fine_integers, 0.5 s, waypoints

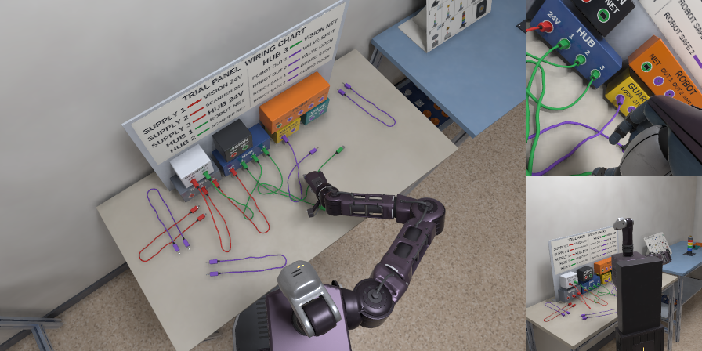R 503 -115 87, 25 -1 -97, 90 37 23, 17, tips 13 19 105, 13 60 105, 5 36 62, -8 34 55, -18 33 50. Base. Camera 43 86 1322, 38 -3 -92, -10 -100 -1
50291,-11481,8745,16384,24198,2023,1677,1301,1874,10477,1290,6000,10484,534,3622,6236,-819,3423,5536,-1790,3261,5011,0,0,0

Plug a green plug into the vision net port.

44897,-16032,7449,24188,20553,4153,1658,1331,1854,10483,1254,6042,10496,529,3641,6194,-822,3424,5492,-1725,3262,4952,6,19,-5
